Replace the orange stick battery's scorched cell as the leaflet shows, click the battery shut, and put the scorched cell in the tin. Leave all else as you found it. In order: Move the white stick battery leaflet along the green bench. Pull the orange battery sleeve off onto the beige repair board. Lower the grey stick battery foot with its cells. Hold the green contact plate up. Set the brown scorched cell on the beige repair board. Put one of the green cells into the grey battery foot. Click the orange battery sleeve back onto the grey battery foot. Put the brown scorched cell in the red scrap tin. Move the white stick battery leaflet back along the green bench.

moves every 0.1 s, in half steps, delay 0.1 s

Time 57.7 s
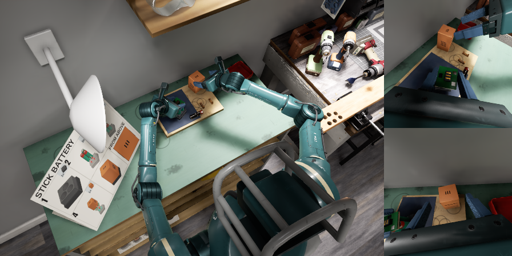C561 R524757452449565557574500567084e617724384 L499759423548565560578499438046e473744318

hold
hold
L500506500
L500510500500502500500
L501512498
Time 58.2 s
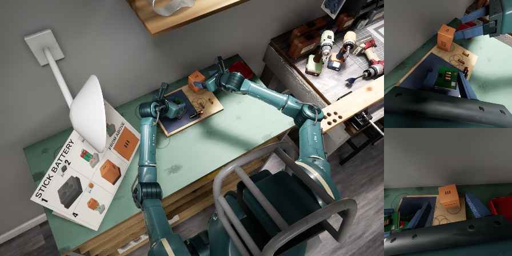C561 R524757452449565557574500567084e617724384 L499760423548565560578499438046e473744317

L501512498
hold
hold
L500512500
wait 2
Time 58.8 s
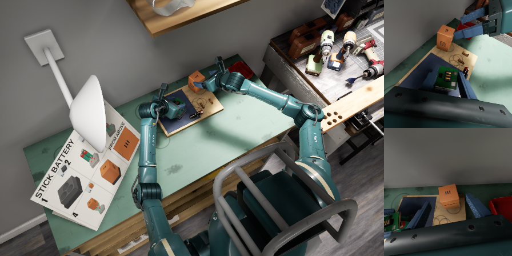C561 R524757452449565557574500567084e617724384 L499760423549564560578500437046e473744317

L500504500
L500498500
L500496500500500500500
hold
hold
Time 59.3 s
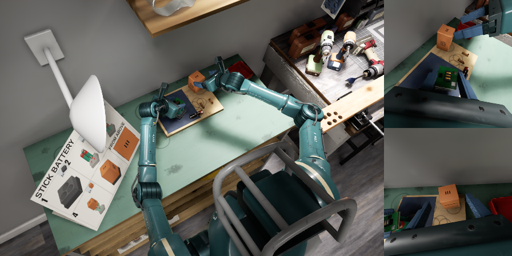C561 R524757452449565557574500567084e617724384 L499759423548564559578499437046e473744318

L499500502
hold
hold
hold
L501504498
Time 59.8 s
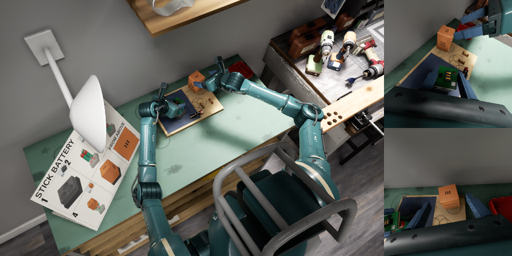C561 R524757452449565557574500567084e617724384 L499759423548564560578499437046e473744318

L501508498
L500510500
L500512500497500501500
hold
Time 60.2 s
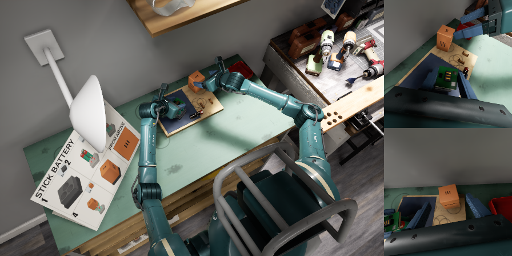C561 R524757452449565557574500567084e617724384 L499760423549564560578500437046e473744317

hold
hold
L498504499
L498496499
L499496502
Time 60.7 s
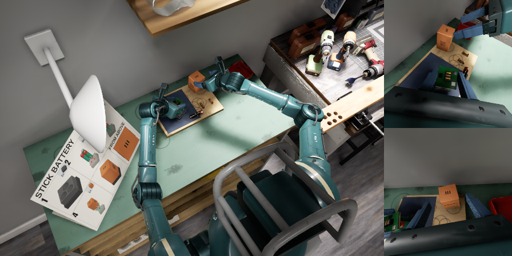C561 R524757452449565557574500567084e617724384 L499760423548564559578499437046e473744317

L499496502
hold
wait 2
L500504500
L500508500
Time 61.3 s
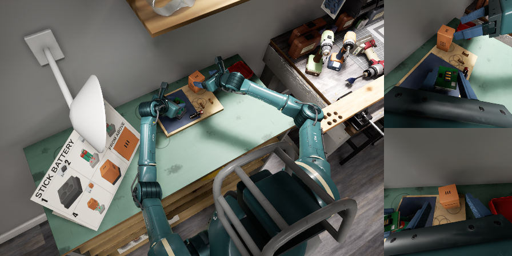C561 R524757452449565557574500567084e617724384 L499759423548565559578499437046e473743318

L500510500
L497512501
hold
hold
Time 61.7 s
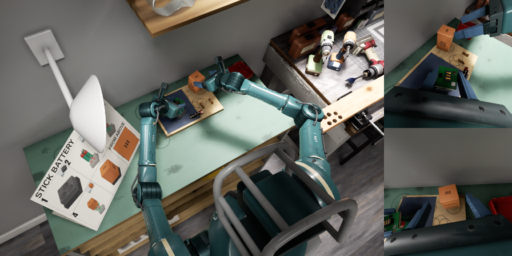C561 R524757452449565557574500567084e617724384 L499760423549564560578499437046e473743318

hold
L498504499
L498496499
L500496500
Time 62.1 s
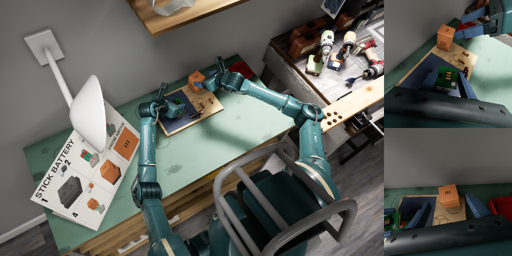C561 R524757452449565557574500567084e617724384 L499760423548564559578499437046e473743318

hold
hold
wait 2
L500504500
L500508500502500501500
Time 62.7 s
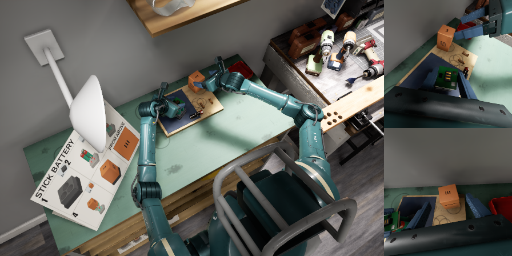C561 R524757452449565557574500567084e617724384 L499759423548565559578499437046e472743318

L501510498
L501510498
L500512500
hold
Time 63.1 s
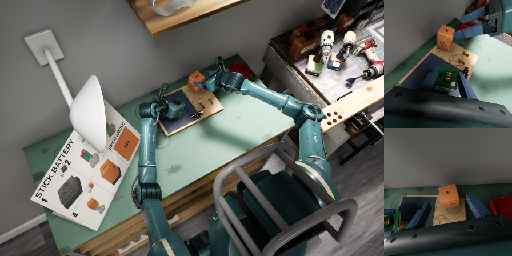C561 R524757452449565557574500567084e617724384 L499760423548564560578500437046e472744317

hold
L498504499
L500496500
hold
hold
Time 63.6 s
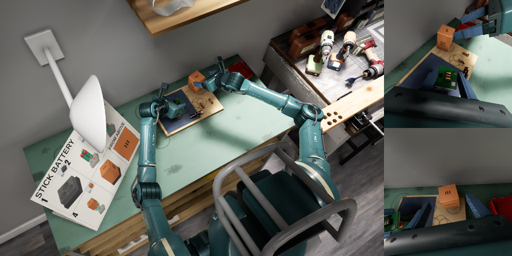C561 R524757452449565557574500567084e617724384 L499759423548564560578500437046e472744317

hold
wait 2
L505498504
L508496506499498497500
L506498505
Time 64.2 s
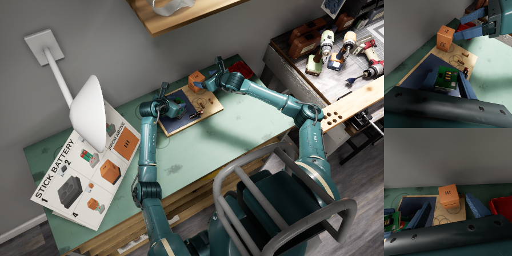C561 R524757452449565557574500567084e617724384 L500759424548564560578500437046e473743318

hold
L500504500
L500508500
L500512500
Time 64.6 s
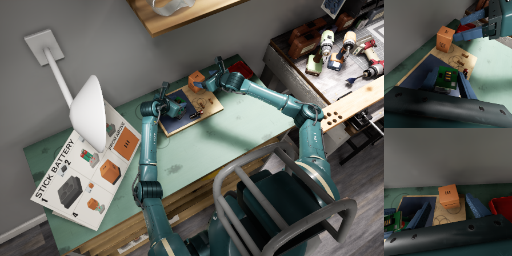C561 R524757452449565557574500567084e617724384 L500759424548564560578499438046e473743318

L500510500
L500506500
hold
hold
R491522509500500500492 L500502500500500500520
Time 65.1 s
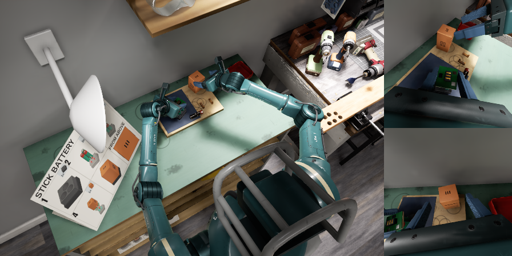C561 R524757452449565557574500567084e617724384 L500761424548564560578499438046e473743318

R484542521 L499500497
R478556529 L491488487
R476558528501500503496 L479474475500500500527
R478550523 L470470466e477516478
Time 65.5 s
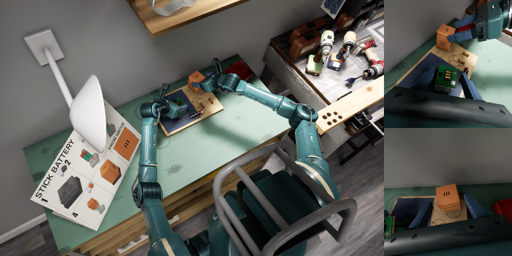C561 R520765456449565557574500567076e612727384 L499760423548564560578499438066e472744317

R483538518 L466474460503500499500e476522471
R486532516 L459482450506502496500e468532459
R490526513500500500460 L455488444509502495500e465536451
R494514508501500498460 L460492448507502494500e471532453
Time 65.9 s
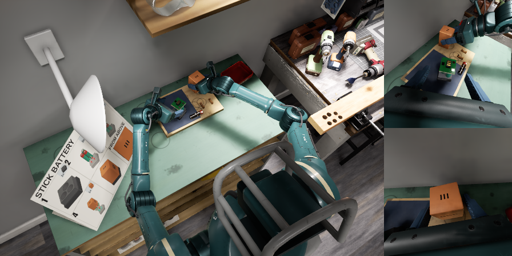C561 R516774460448564557574500567072e605731384 L492754414549562561578500438084e466749310

R497502503501500498460 L470492460506502496500
R502500501500500500460 L483496479
R502496501500500500490
R500474500500500500490
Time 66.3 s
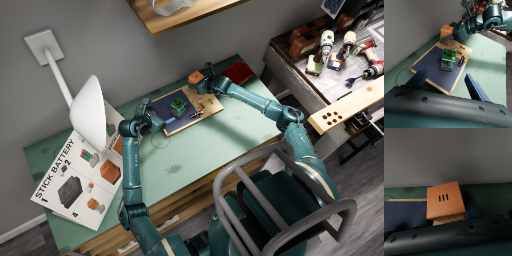C561 R515776461449564557574500567055e603731384 L485753405551558564578501437084e461754302

R497446497500500500490
R491430482500498500500
R481424465500492500500
R471422444500488500500
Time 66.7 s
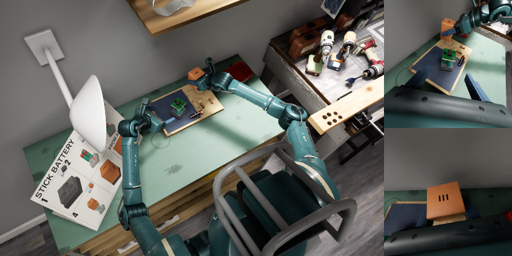C561 R515766459448564557574500568055e604728385 L485753405551558563578500437084e461754302

R462426434500486500500
R466442440500488500500
R476460458499490502500
R486480478
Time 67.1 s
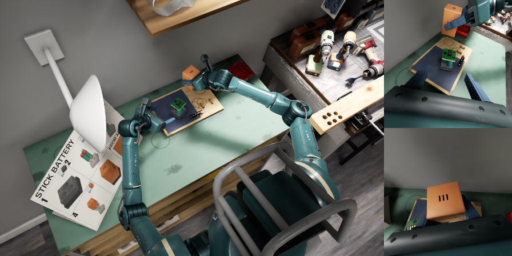C561 R508751447443564552567499574055e606723386 L485753405551558563578500437084e461754302

Re499492502
hold
R502500501
hold
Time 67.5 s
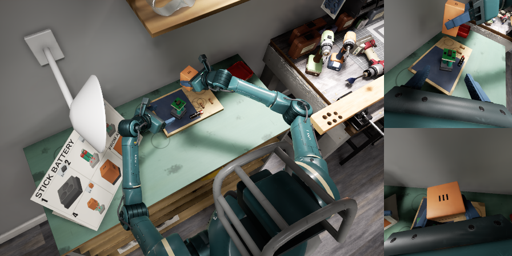C561 R506748444442564550565500576055e606721387 L485753405551558563578501437084e461754302

hold
R485502475500496500500
R470502451501494498500
R461504433501492498500
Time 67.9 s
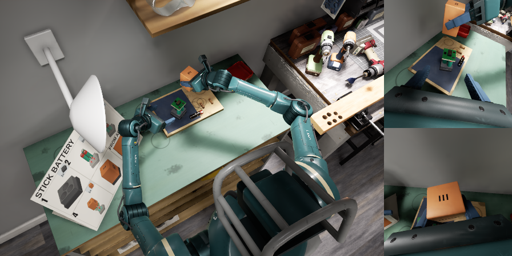C561 R505748442441564549564500576055e606722387 L485753405551558563578500437084e461754302

R458504425500490500500
R462508434500492500500
R472510452500494500500
R485518475
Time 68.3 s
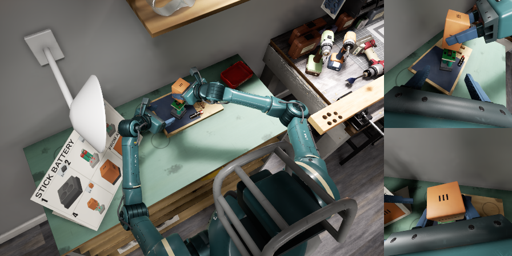C561 R496749427439564546560499580055e603724386 L485753405551558563578500437084e461754302

R495524491
R500516500500498500500
hold
hold
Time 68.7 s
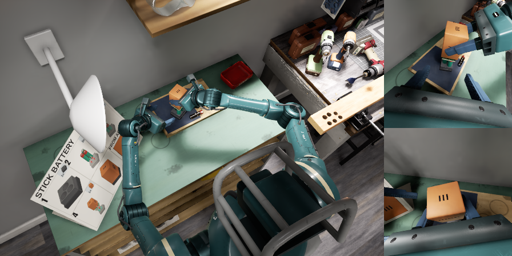C561 R494753424438564545558500581055e602726386 L485753405551558563578501437084e461754302

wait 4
R500502500
R500506500
R499510497499502502500
R499512497
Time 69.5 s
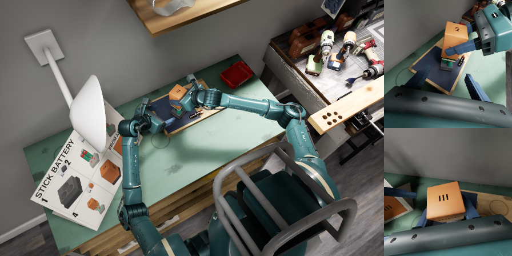C561 R495754424438564545558499581055e602726386 L485753405551558563578501437084e461754302

R500510500
R502510501
R500512500
R500512500
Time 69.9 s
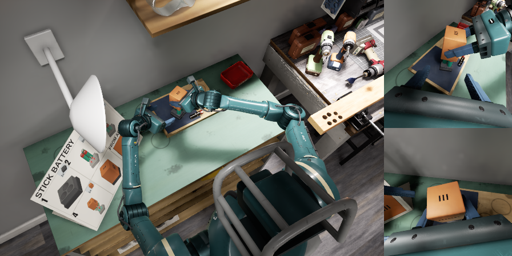C561 R494756423437564545559500581055e602728385 L485753405551558563578501437084e461754302

R500512500
R500510500e502498501
R500510500
R500510500
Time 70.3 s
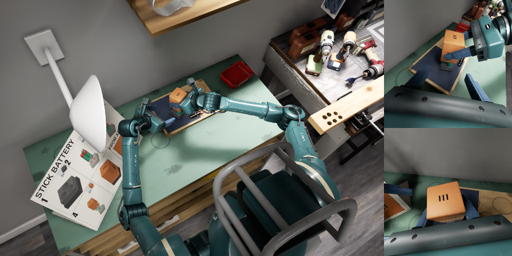C561 R494759423438564545559500581055e603729385 L485753405551558563578500437084e461754302

R500512500501500498500
R498510499502500496500
R496510498501500494500
R496510500501500494500
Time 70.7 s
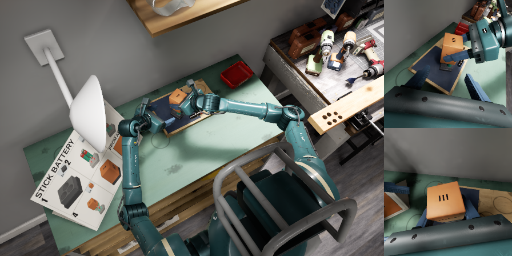C561 R494761423438564545559499581055e602729385 L485753405551558563578501437084e461754302

R496510500
R498512499500500496500
R498512499501500494500
R496510500
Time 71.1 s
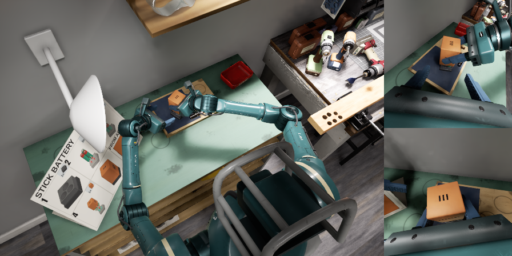C561 R494764423441567546559496581055e600729385 L485753405551558563578501437084e461754302

R496510498502500496500
R496512498501500494500
hold
R498502499
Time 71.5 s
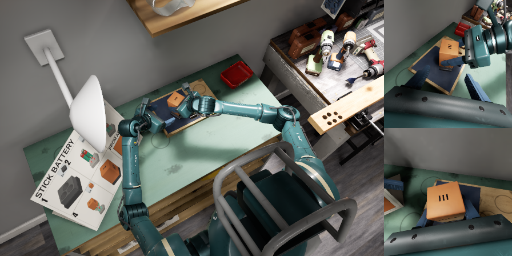C561 R493766423444568546558493581055e598730385 L485753405551558563578501437084e461754302

R500502500
hold
R500500500
hold
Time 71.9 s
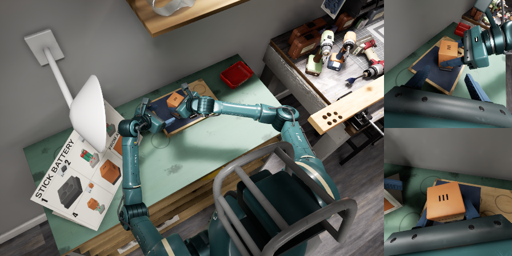C561 R493766423444569546558493581055e597730385 L485753405551558563578501437084e461754302

hold
R500502500500498500500
R502504501
R502508501501498498500
R500508500
R500506500
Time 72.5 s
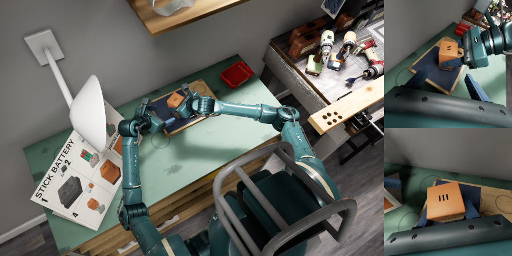C561 R493767423444569546557493582055e598730385 L485753405551558563578501437084e461754302

R505502503
R510500502
R511500501
R506500501499500502500
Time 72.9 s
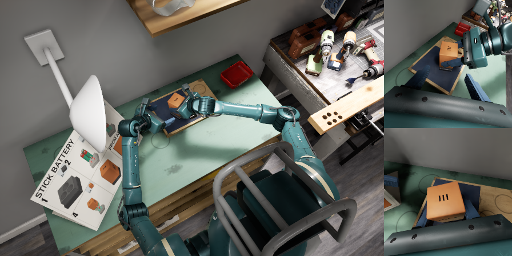C561 R494768424444569546557492582055e599730385 L485753405551558563578501437084e461754302

R504502502500500504500
R504504502498500508500
R504506502499500513500
R502508501498500514500
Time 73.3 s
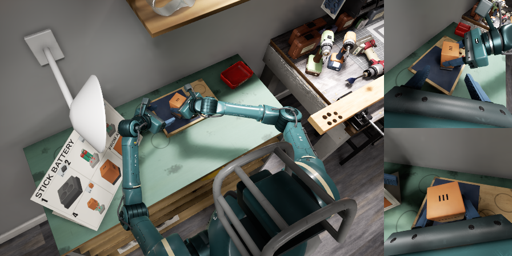C561 R495769424441567545557495582055e601731384 L485753405551558563578500437084e461754302

R500510500
R501510498
R500510500
R500512500
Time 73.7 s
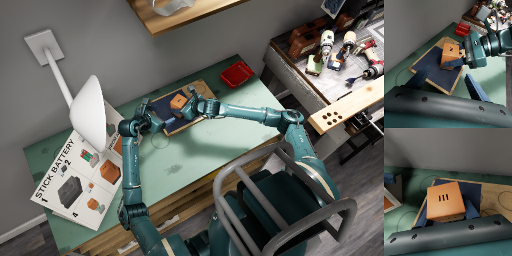C561 R495771424437564544557500582055e603734383 L485753405551558563578500437084e461754302

R500512500
R500514500
R500518500
R500522500
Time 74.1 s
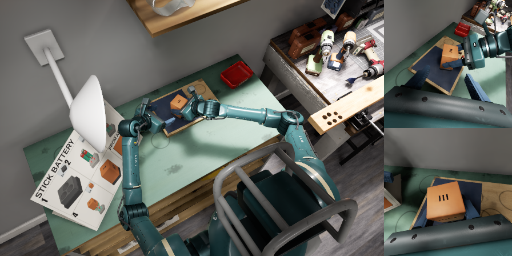C561 R495772424437563545557500582055e603734383 L485753405551558564578501437084e461754302

R500528500
R500532500
R502538501
R500542500
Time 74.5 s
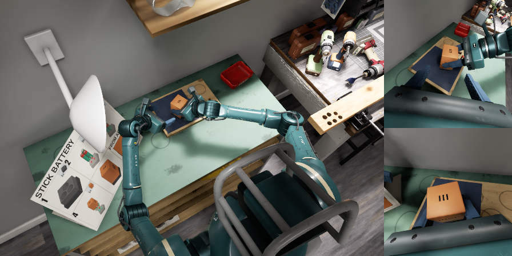C561 R495772424436563545557499582055e603735383 L485753405551558564578501437084e461754302

R498504504500500500500
R499504502
R499504502500500500500
hold
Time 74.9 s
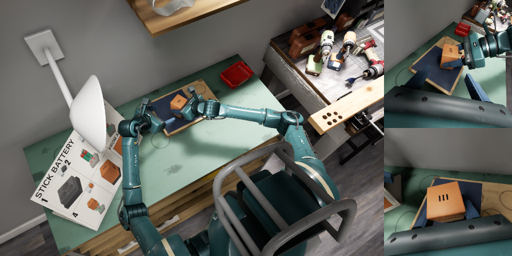C561 R495772424437563544557500582055e603735383 L485753405551558563578500437084e461754302

hold
hold
R502496496499504497500 L497496479503494499508
R502488496499510497500 L493492457504488497500
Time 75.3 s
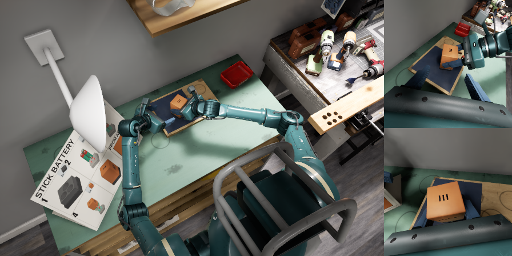C561 R495772424437564545558500582055e603735383 L485753405551558564578501437084e461754302

R499484497502520501500 L490486436506484496500
R500486500502530501500 L489482420509482495500
R503488499500538500500 L488482413510480493500e499546416
R501488498500540500500 L488482417510480493500
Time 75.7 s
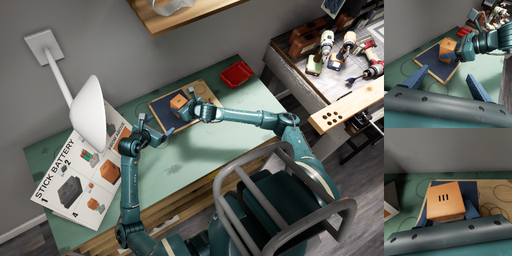C561 R496770424447564555571499570055e600736382 L483750389544552573586501448092e459763289

R501490498500534500500 L491484434507484494500
R503492497501526498500 L494490455504488495500
R503496499501514498500 L498496477
R500498500500504500500
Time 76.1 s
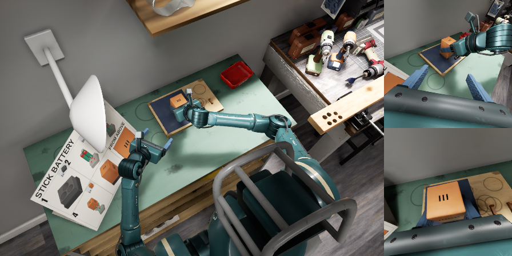C561 R496768423461564566586499552055e593739381 L481747376537547580591500458092e460769275

hold
hold
R501500498
hold
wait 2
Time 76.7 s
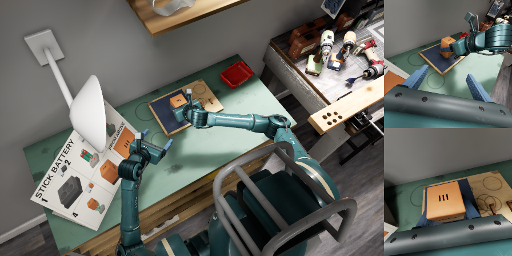C561 R496768423462564566586499551055e592739381 L481747376537547580591500458092e460769274

R500508500
R499516502
R499518502501500503500
R499516502
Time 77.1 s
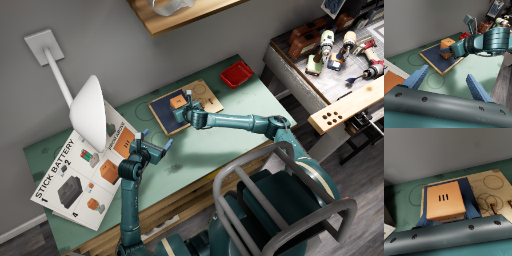C561 R496770424461564566586499551055e592739381 L481747376537547580591500458092e460769274

R500510500
hold
hold
R500502500500500500519
hold
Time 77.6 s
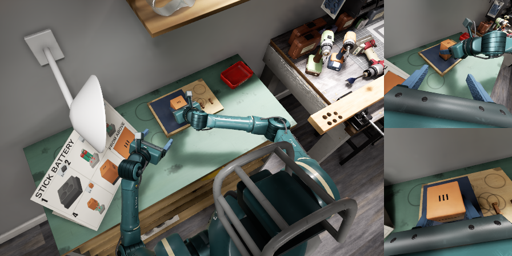C561 R496772424461563567586500551055e592741380 L481747376537547580591500458092e460769274

hold
hold
hold
hold
R504490491
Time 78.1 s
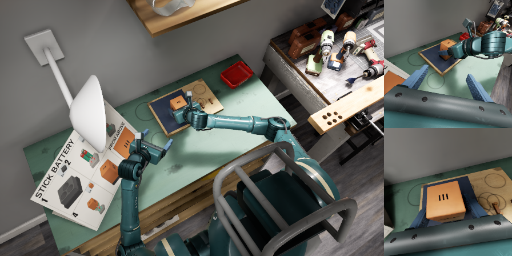C561 R496772424461563567586500551074e592741380 L481747376537547580591500458092e460769274

R514472475
R524454463498500499500
R529444456e524480511
R533450458499492497476e536476512
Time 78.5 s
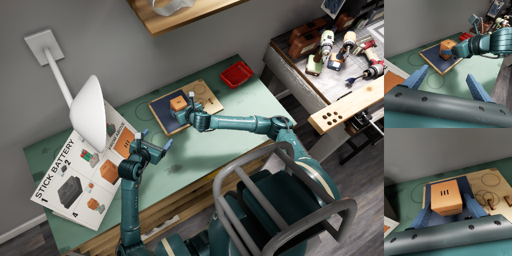C561 R499766419461564566586500551074e595740381 L481747376537547580591500458092e460769274

R534462470497476497500
R539478483495456496500
R544486492496440494500
R544494496494432493500
